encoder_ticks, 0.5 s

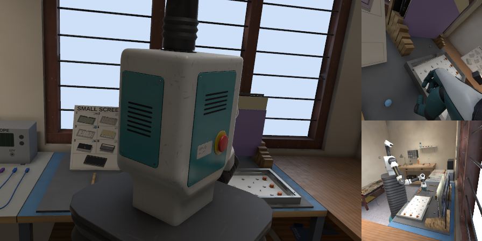R joints 2 33 92 -3 -104 102, 338 -528 892, 0 0 -100, -28 -96 0, 11, tips 17 28 106, 18 66 108, 7 43 74, -10 40 66, -21 39 59. Torso joints 440. Base. Camera -355 480 1433, 54 -80 -25, -81 -57 8
2072,2424,3100,2012,866,3209,11,17,28,106,18,66,108,7,43,74,-10,40,66,-21,39,59,440,0,0,2048

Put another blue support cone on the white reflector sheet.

2146,2320,2980,1893,1036,3040,11,17,29,106,18,65,108,7,44,74,-10,40,66,-21,39,59,440,0,0,2048
